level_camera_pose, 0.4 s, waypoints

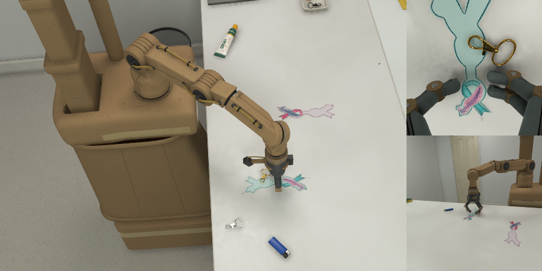R 94 1301 707, 4 100 -4, 0 4 100, 28, tips 0 -22 109, 10 20 110, -10 20 109. Camera 1310, -7 83 56, 100 9 0
R524825427504600496500504600028t500500500i500500500m500500500

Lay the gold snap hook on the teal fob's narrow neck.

R522822429504600497558500582043t500493499i500509500m500508500
